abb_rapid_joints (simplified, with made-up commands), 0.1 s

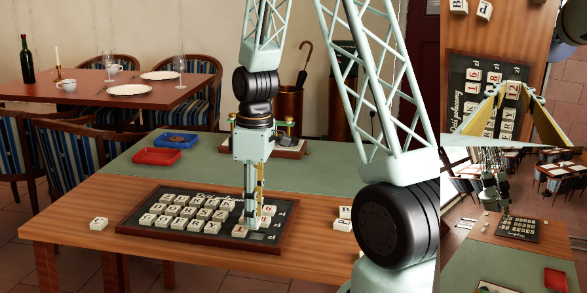R joints 45 25 138 2 16 -49, 381 -351 75, 2 0 -100, -2 100 0, 43. Torso joints 12. Base. Camera 79 854 690, 29 -90 -33, -95 -30 -2
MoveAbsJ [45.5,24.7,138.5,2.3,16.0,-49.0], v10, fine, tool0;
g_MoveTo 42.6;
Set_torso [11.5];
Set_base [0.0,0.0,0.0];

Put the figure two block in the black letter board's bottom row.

MoveAbsJ [45.8,25.7,139.2,-0.1,15.2,-46.0], v150, fine, tool0;
g_MoveTo 33.9;
